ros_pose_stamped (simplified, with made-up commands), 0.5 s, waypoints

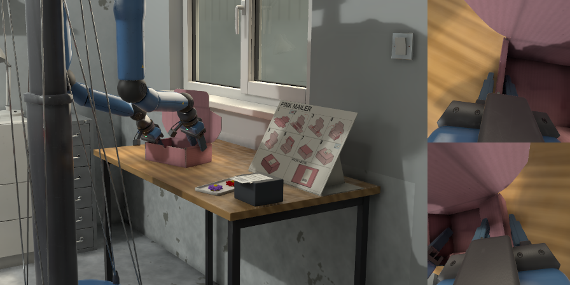R 484 -108 838, 53 18 -83, 4 -98 -19, 45. L 472 110 788, 58 7 -81, 3 -100 -6, 24. Base. Camera -1270 -1868 1312, 71 68 -18, 69 -72 0
right_pose: {position: {x: 0.4837, y: -0.1085, z: 0.8385}, orientation: {x: -0.956, y: 0.008, z: -0.276, w: 0.097}}
right_gripper: {position: 0.0449}
left_pose: {position: {x: 0.4717, y: 0.1102, z: 0.7883}, orientation: {x: -0.952, y: -0.005, z: -0.305, w: 0.035}}
left_gripper: {position: 0.0239}
base: {forward: 0.0000, left: 0.0000, turn_left: 0.000}

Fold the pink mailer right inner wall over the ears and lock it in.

right_pose: {position: {x: 0.4859, y: -0.1018, z: 0.8169}, orientation: {x: -0.961, y: -0.017, z: -0.276, w: 0.009}}
right_gripper: {position: 0.0382}
left_pose: {position: {x: 0.4748, y: 0.1156, z: 0.7749}, orientation: {x: -0.945, y: -0.011, z: -0.324, w: 0.043}}
base: {forward: 0.0000, left: -0.0001, turn_left: -0.001}
